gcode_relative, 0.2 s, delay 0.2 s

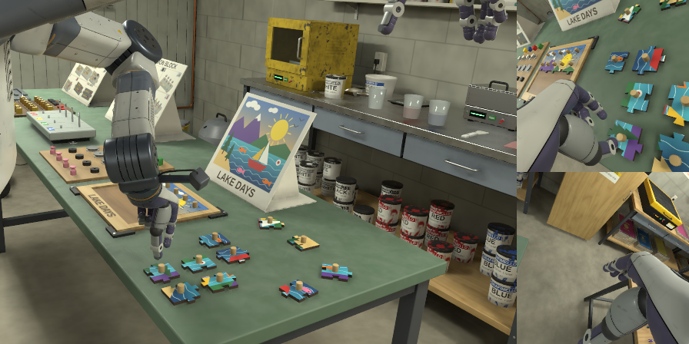R 608 -14 469, 0 0 -100, 100 0 0, 96, tips 15 -12 123, 21 106 124, 4 106 125, -13 107 122, -28 104 102. L 325 280 52, 0 0 -100, -41 -91 0, 17, tips 15 -24 124, 15 -70 126, 6 -44 74, -10 -40 66, -21 -40 60. Camera 247 -568 478, 27 91 -31, 96 -26 7

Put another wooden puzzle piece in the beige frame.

T2 G91 G1 X0.0 Y-0.2 Z-0.9 A0.0 B0.0 C0.0 S17.3
